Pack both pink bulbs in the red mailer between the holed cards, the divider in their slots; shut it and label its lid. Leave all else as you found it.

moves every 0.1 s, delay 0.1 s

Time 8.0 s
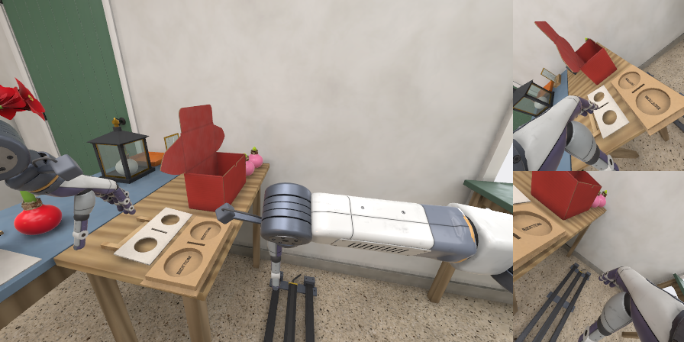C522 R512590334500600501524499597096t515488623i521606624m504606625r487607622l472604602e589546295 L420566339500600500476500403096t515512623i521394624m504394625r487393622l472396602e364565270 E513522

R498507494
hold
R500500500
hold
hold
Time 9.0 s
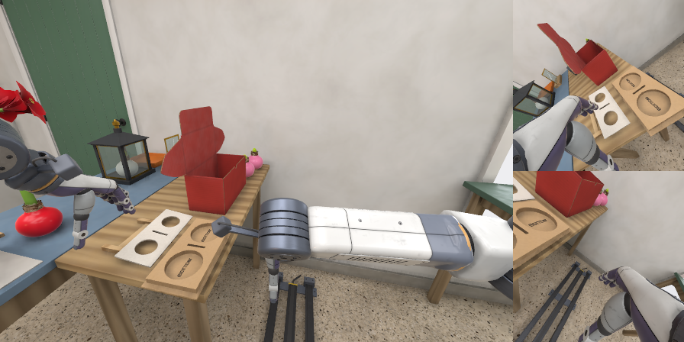C522 R511592332500600500524500597096t515488623i521606624m504606625r487607622l472604602e588548295 L420566339500600500476500403096t515512623i521394624m504394625r487393622l472396602e364565270 E513522

R500471500e500473499 L500471500e499469499
R500474500e500476499 L500474500e499472499
R500480500e500481500 L500480500e500480500
R500481500e500481500 L500481500e500482500
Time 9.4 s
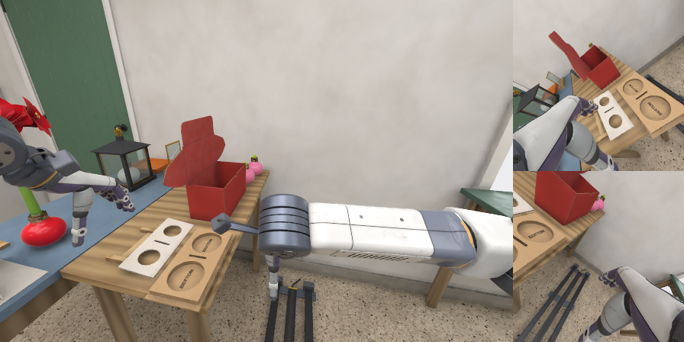C522 R511590332500600500524500597096t515488623i521606624m504606625r487607622l472604602e588547295 L420564339500600500476500403096t515512623i521394624m504394625r487393622l472396602e364562270 E513522

R500481500e500481500 L500482500e500482500
R500482500e500482500 L500482500e500482500
R500482500e500482500 L500481500e500481500
R500483500e500482500 L500482500e500482500
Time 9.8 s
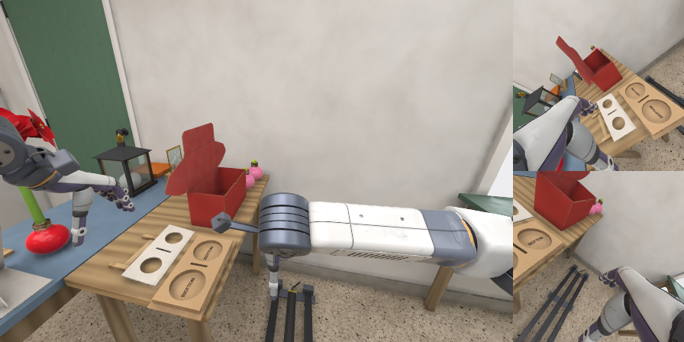C522 R511590332500600500524500597096t515488623i521606624m504606625r487607622l472604602e588547295 L420564339500600500476500403096t515512623i521394624m504394625r487393622l472396602e364562270 E513522

R500485500e500483500 L500485500e500486500
R500491500e500487501 L500491500e501494502
Le501500503
R500500500
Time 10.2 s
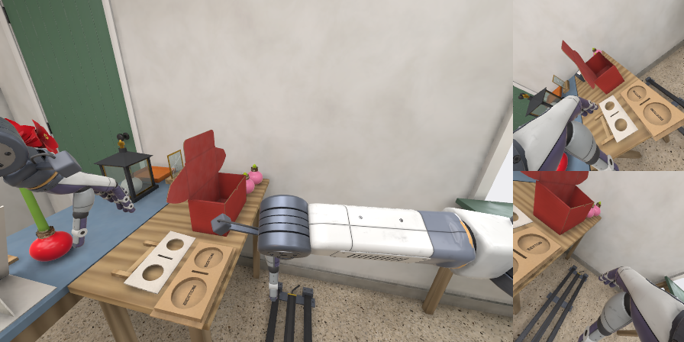C522 R511592332500600500524500597096t515488623i521606624m504606625r487607622l472604602e588548295 L420565339500600500476500403096t515512623i521394624m504394625r487393622l472396602e364564270 E513522

hold
hold
hold
R500499500 B500500501
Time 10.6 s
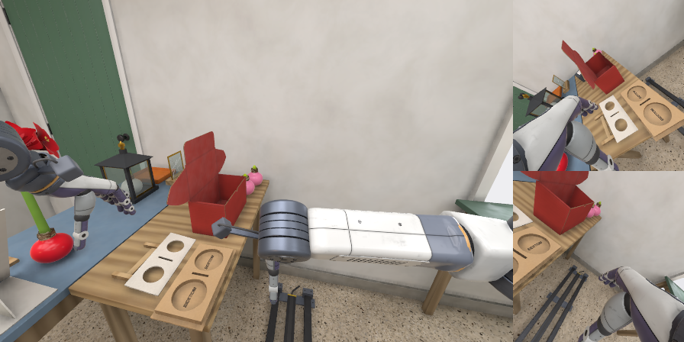C522 R511593332500600500524500597096t515488623i521606624m504606625r487607622l472604602e588548295 L420566339500600500476500403096t515512623i521394624m504394625r487393622l472396602e364566270 E513522

B503500508
B509500520
B515500535
B521499549
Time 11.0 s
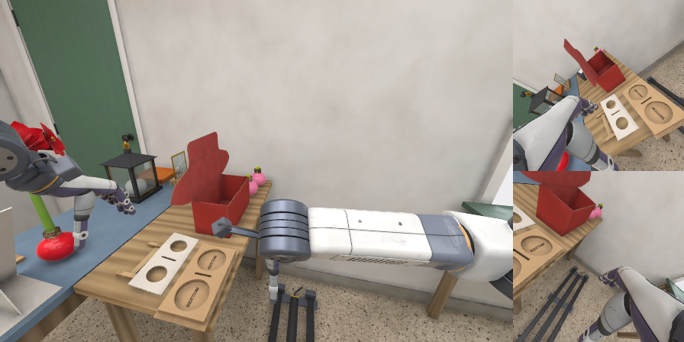C522 R511593332500600500524500597096t515488623i521606624m504606625r487607622l472604602e588548296 L420566339500600500476500403096t515512623i521394624m504394625r487393622l472396602e364566271 E513522

B526498559
B529497566
B531496571
B532494574
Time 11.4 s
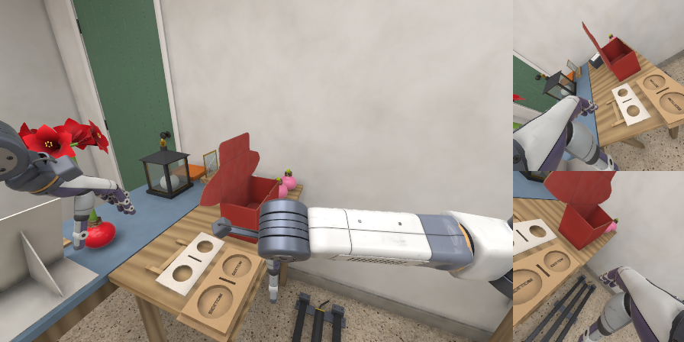C522 R511593332500600500524500597096t515488623i521606624m504606625r487607622l472604602e588548295 L420566339500600500476500403096t515512623i521394624m504394625r487393622l472396602e364566270 E513522

B530492572
B528491567
B524491559
B519492548
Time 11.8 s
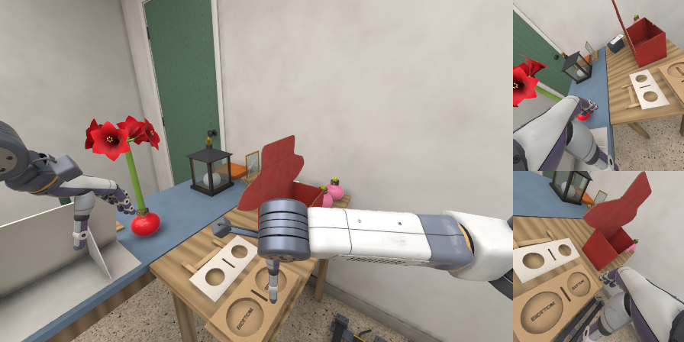C522 R511593332500600500524500597096t515488623i521606624m504606625r487607622l472604602e588548295 L420566339500600500476500403096t515512623i521394624m504394625r487393622l472396602e364566270 E513522

B513494535
B507496521
hold
hold
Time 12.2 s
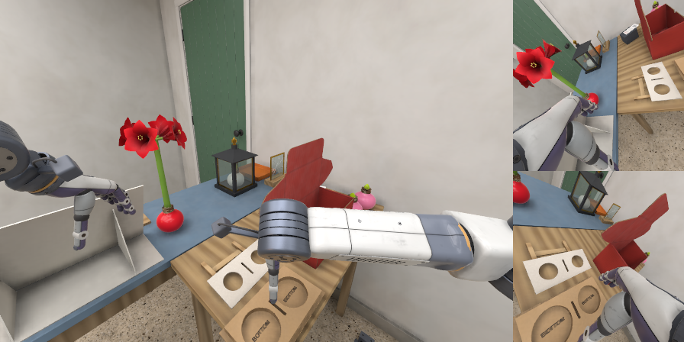C522 R511593332500600500524500597096t515488623i521606624m504606625r487607622l472604602e588548295 L420566339500600500476500403096t515512623i521394624m504394625r487393622l472396602e364566270 E513522

hold
hold
hold
E489512
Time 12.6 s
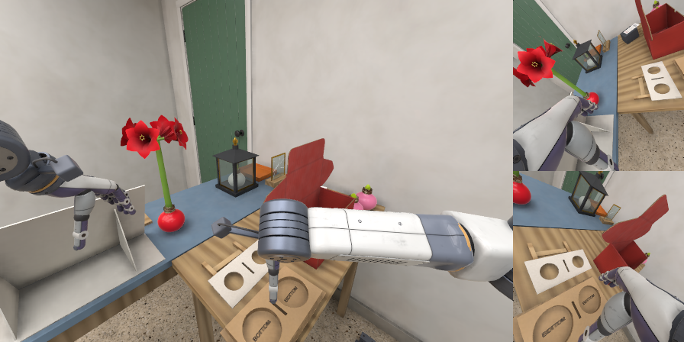C522 R511593332500600500524500597096t515488623i521606624m504606625r487607622l472604602e588548295 L420566339500600500476500403096t515512623i521394624m504394625r487393622l472396602e364566270 E513522

E467536
E444561
E435570
E448557
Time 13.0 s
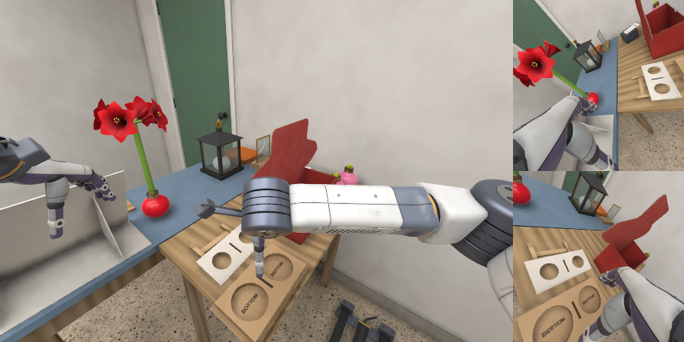C529 R500590333500600500513500599096t515488623i521606624m504606625r487607622l472604602e580545305 L408563331500600500487500401096t515512623i521394624m504394625r487393622l472396602e360563256 E507529

hold
hold
hold
hold
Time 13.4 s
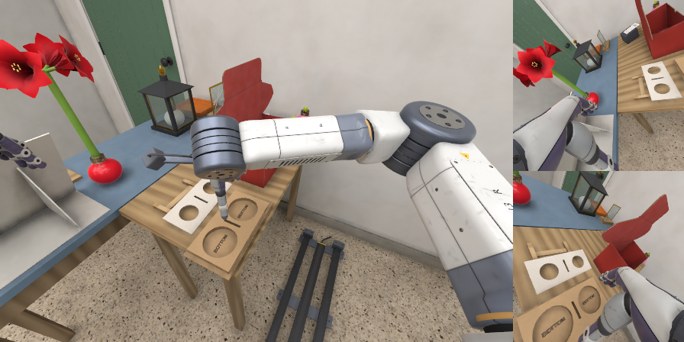C540 R481586333500600500495500600096t515488623i521606624m504606625r487607622l472604602e565541320 L391559314500600500505500400096t515512623i521394624m504394625r487393622l472396602e357558233 E497540

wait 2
R500501500
R500507500500501499500
R500515500499503499500
R500526501499505499500
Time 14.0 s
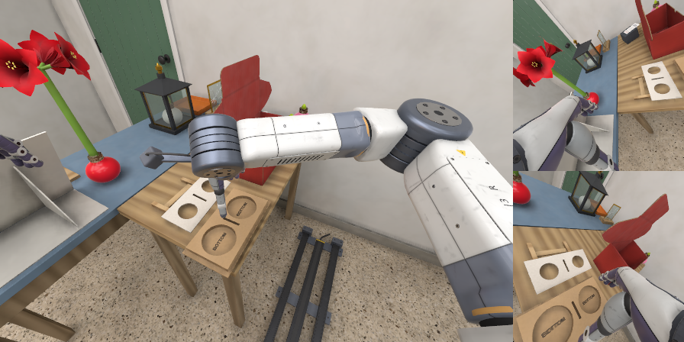C540 R481587333500600500495500600096t515488623i521606624m504606625r487607622l472604602e565542320 L391559314500600500505500400096t515512623i521394624m504394625r487393622l472396602e357558232 E496540

R501533501499506498500
R501530500499505498500
R500521500499504499500
R500511500500502499500
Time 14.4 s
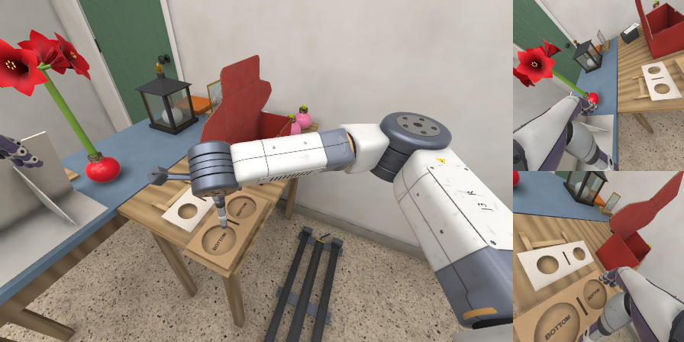C540 R481598333503600498503502600096t515488623i521606624m504606625r487607622l472604602e562548321 L391559314500600500505500400096t515512623i521394624m504394625r487393622l472396602e357558232 E496540

hold
R500500500
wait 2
Rt507509502m500488501r500492501l500492504
Rt506515502i501499500m500485501r499486503l498489505
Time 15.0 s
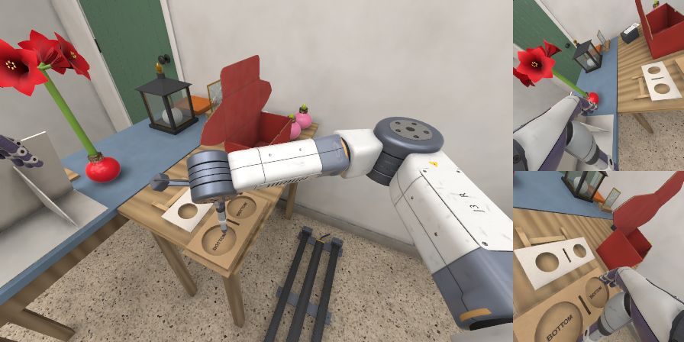C540 R481601334503600498504502600096t515488623i521606624m504606625r487607622l472604602e561549322 L391559314500600500505500400096t515512623i521394624m504394625r487393622l472396602e357558232 E496540

Rt505515502m500485501r499486502l498490505
Rt502516500i500497500m500486499r500488501l500491503
Rt501514499i500494501m500486499r501492500
Ri500493501m500489499r501493499l501497501
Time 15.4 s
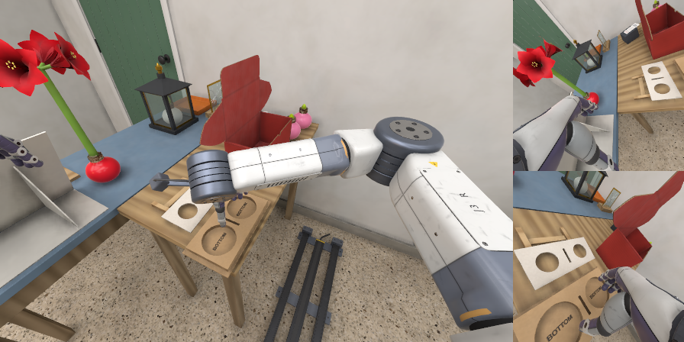C540 R481601334503600498504502600072t522508625i522603625m504586626r487590624l471591609e561549322 L391559314500600500505500400096t515512623i521394624m504394625r487393622l472396602e357558232 E496540

Ri500492502r500495499l501497500
Ri499493501r500496499
Ri499494500r500496498
Ri500497500r500497499l501496500
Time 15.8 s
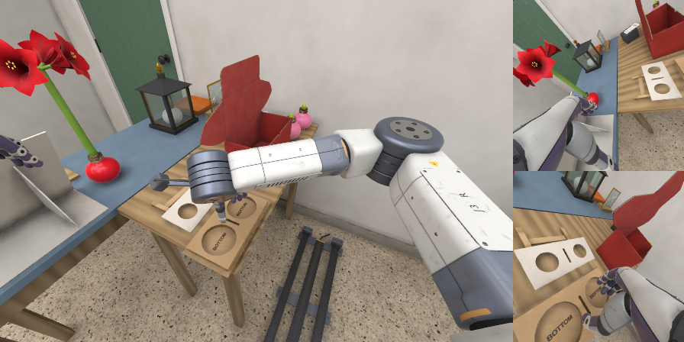C540 R481601334503600498504502600056t522515624i521593626m504578625r487583623l472586609e561549322 L391559314500600500505500400096t515512623i521394624m504394625r487393622l472396602e357558232 E496540

Ri500497499
Ri500496499
hold
R500503500i500498500
R501507501
R501514501e500503500
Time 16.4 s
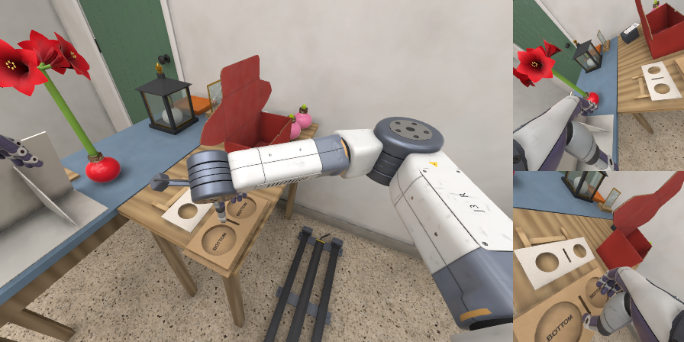C540 R481601334503600498504502600052t522515624i521587625m504578625r487581622l473583609e561549322 L391559314500600500505500400096t515512623i521394624m504394625r487393622l472396602e357558232 E496540

R501520502
R501524502
R501524501
R500521500
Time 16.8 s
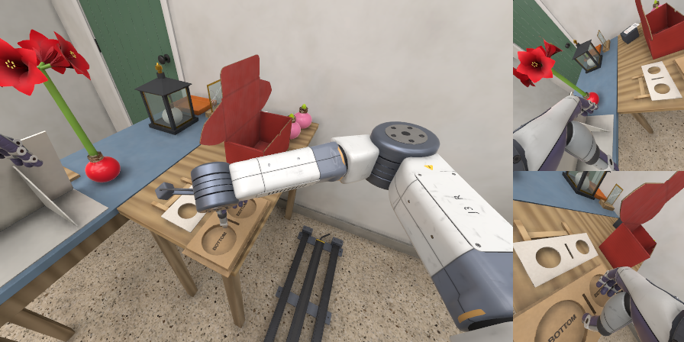C540 R482608334504600498504502600052t522515624i521587625m504578625r487581622l473583609e561552322 L391558314500600500505500400096t515512623i521394624m504394625r487393622l472396602e357558232 E496540

R500516500
R500510500
R500505500
hold
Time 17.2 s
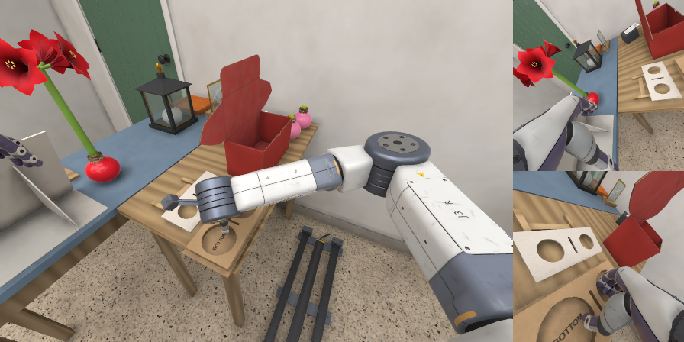C540 R482615334503600498504502600052t522515624i521587625m504578625r487581622l473583609e561556322 L391558314500600500505500400096t515512623i521394624m504394625r487393622l472396602e357558232 E496540

hold
Rt500507500i500501500m500496500
Rt497507501m499497501
Ri500493500m499496501
Rt498507501i501494500m499496500
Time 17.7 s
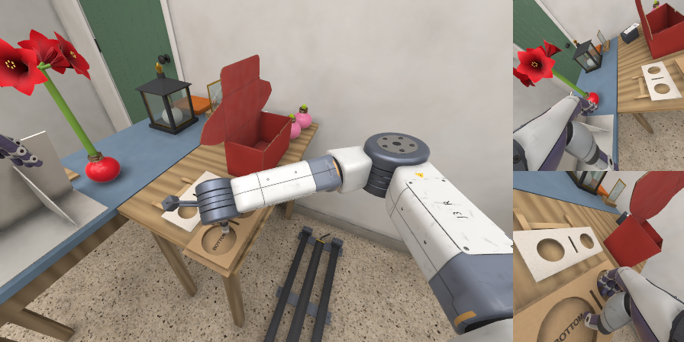C540 R482616334503600498504502600046t521520625i521587625m504575626r487581622l473583609e561557322 L391558314500600500505500400096t515512623i521394624m504394625r487393622l472396602e357558232 E496540

Rt500508500m500495499
Rt501508500i500498500m500495499
Rt501510499i500498500m500495499
Rt501512498i500497500m500496500
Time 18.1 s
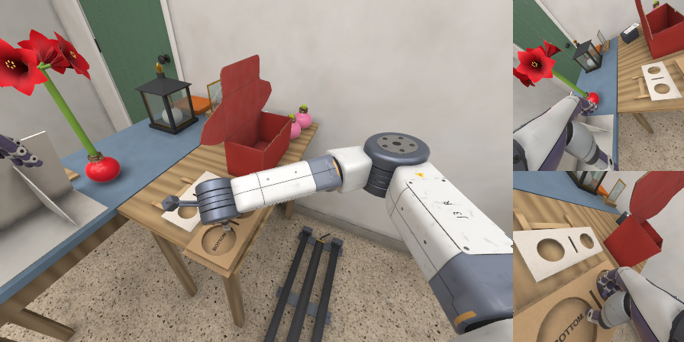C540 R482616334503600498504502600034t520527626i522582625m503570625r487581622l473583609e561557322 L391558314500600500505500400096t515512623i521394624m504394625r487393622l472396602e357558232 E496540

Rt502512498i500497500m500496500
Rt502512498i500496500m501496500
Rt502512497
Ri500497500
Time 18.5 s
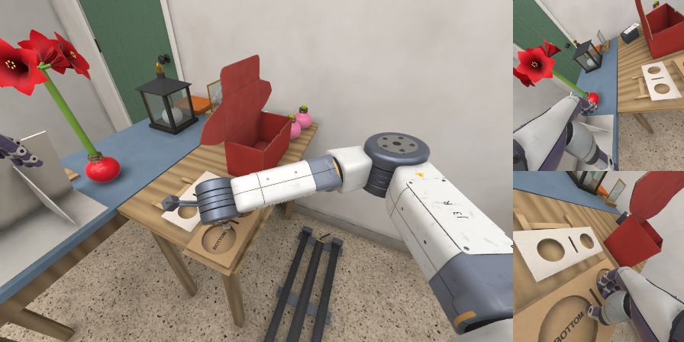C540 R482615334503600498504502600029t521532626i521581626m503569626r487581622l473583609e561557322 L391558314500600500505500400096t515512623i521394624m504394625r487393622l472396602e357558232 E496540

Rt502512498
R500497500
R500491500500500501500
R500482500
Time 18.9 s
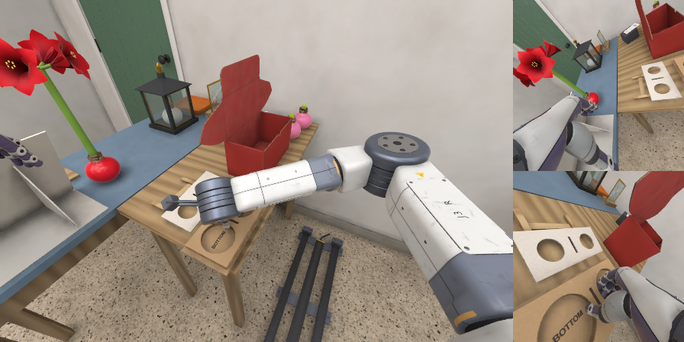C540 R482615334503600498504502600028t523533626i521581626m504570627r487581622l473583609e561556322 L391559314500600500505500400096t515512623i521394624m504394625r487393622l472396602e357558232 E496540

R500472500
R506465500501499500500e509479499
R516460501503498500500e520475497
R527461501503498501500e531477494
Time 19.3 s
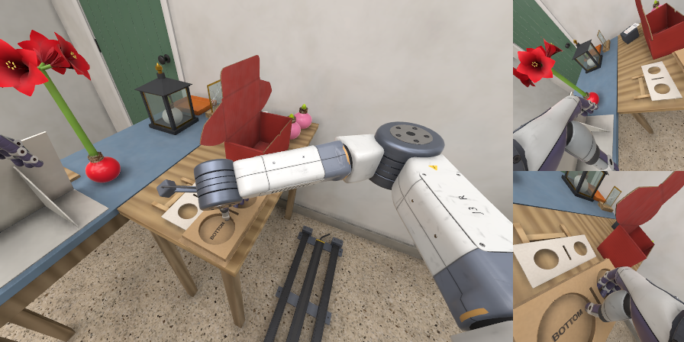C540 R483603334503600499503500600027t524534626i521582626m504570627r487581622l473583609e563552321 L391559314500600500505500400096t515512623i521394624m504394625r487393622l472396602e357559232 E496540

R535464500502498501500e539481491
R539465500e541482488
R540466500e541482485
R541468500
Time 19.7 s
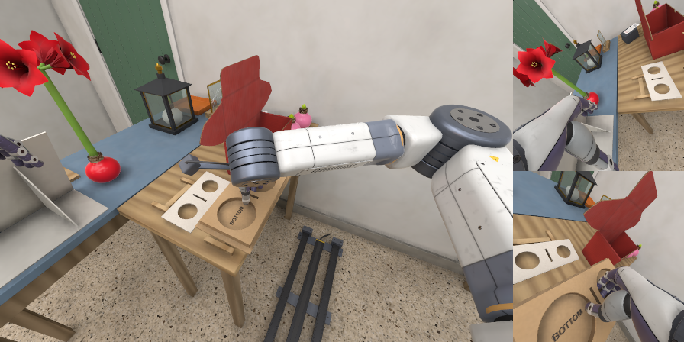C540 R497588334501600502501497600027t524534626i521582626m504570627r487581622l473583609e577543318 L391559314500600500505500400096t515512623i521394624m504394625r487393622l472396602e357559232 E496540

R542469500499501499500
R543470500
R542471499498501499500
R541472499498501499500
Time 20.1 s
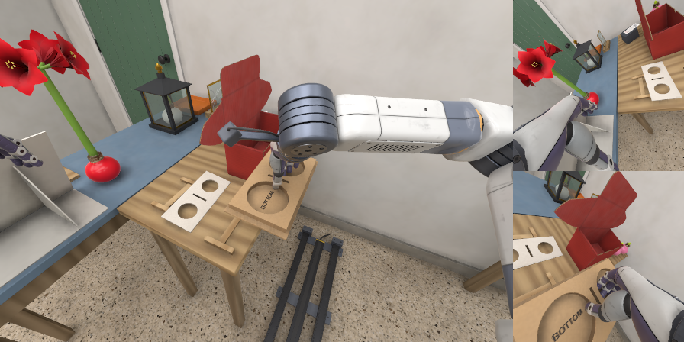C540 R515575334502600502502498600027t524534626i521582626m504570627r487581622l473583609e595537310 L391559314500600500505500400096t515512623i521394624m504394625r487393622l472396602e357558232 E496540

R538475500498501499500
R532479501498501499500
R522486501
R512492501499501500500
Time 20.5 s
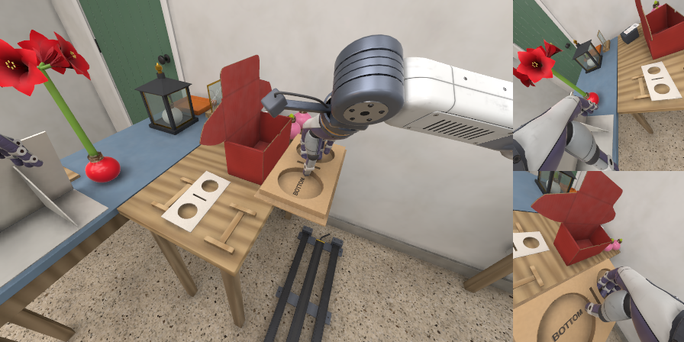C540 R530565334503600499504501600027t524534626i521582626m504570627r487581622l473583609e607536301 L391558314500600500505500400096t515512623i521394624m504394625r487393622l472396602e357558232 E496540

hold
R501499501
hold
R500500500
hold
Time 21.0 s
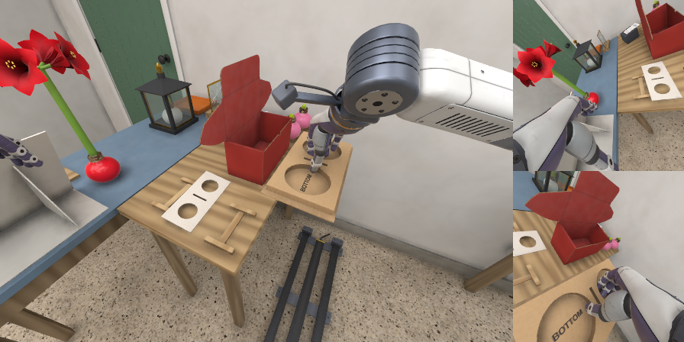C540 R532564334503600498504502600027t524534626i521582626m504570627r487581622l473583609e610536299 L391559314500600500505500400096t515512623i521394624m504394625r487393622l472396602e357558232 E496540

B506497506
B516491515
B528483526
B537477535
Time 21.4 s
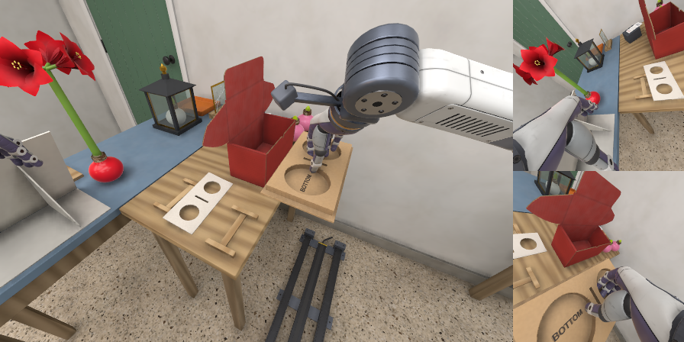C540 R532563334503600499504501600027t524534626i521582626m504570627r487581622l473583609e610536297 L391559314500600500505500400096t515512623i521394624m504394625r487393622l472396602e357558233 E496540

B544472543
B549467548
B550463551
B548461550
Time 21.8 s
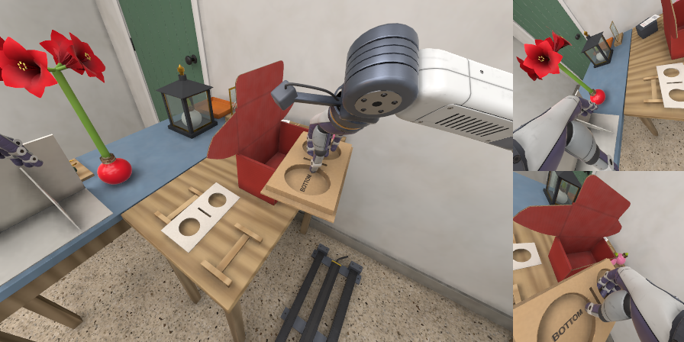C540 R532564334503600498504502600027t524534626i521582626m504570627r487581622l473583609e610536294 L391559314500600500505500400096t515512623i521394624m504394625r487393622l472396602e356558232 E496540

B545462548
B539465543
B530469536
B521477526
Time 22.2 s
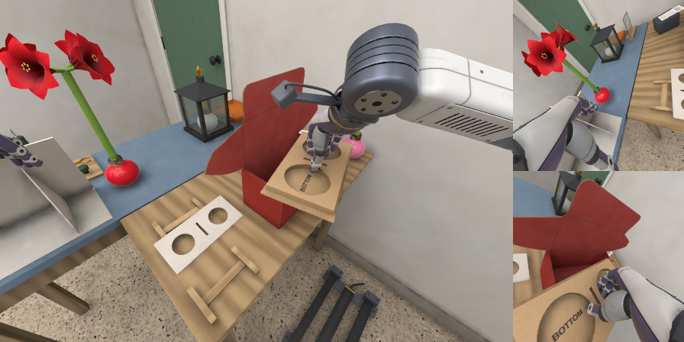C541 R532564334503600498504502600027t524534626i521582626m504570627r487581622l473583609e609536295 L391559314500600500505500400096t515512623i521394624m504394625r487393622l472396602e355558232 E496540

B513487515
hold
hold
hold
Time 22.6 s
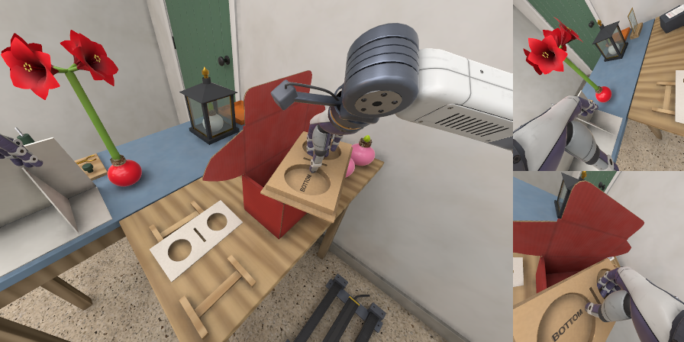C541 R532564334503600498504502600027t524534626i521582626m504570627r487581622l473583609e610536298 L391559314500600500505500400096t515512623i521394624m504394625r487393622l472396602e357558232 E496540

hold
hold
hold
hold
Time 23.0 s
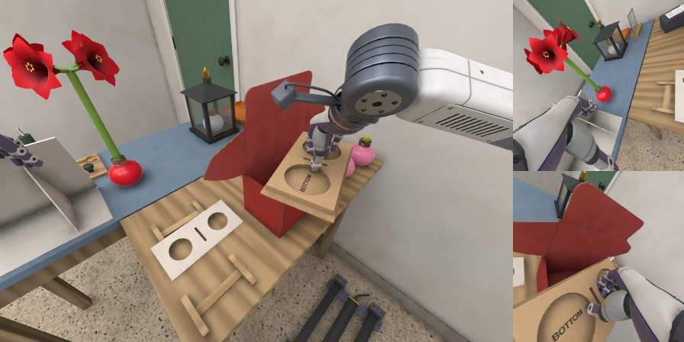C540 R532564334503600498504502600027t524534626i521582626m504570627r487581622l473583609e610536298 L391559314500600500505500400096t515512623i521394624m504394625r487393622l472396602e357558232 E496540

hold
R500502503500502500500
R500505509500504501500
R499510518499508501500
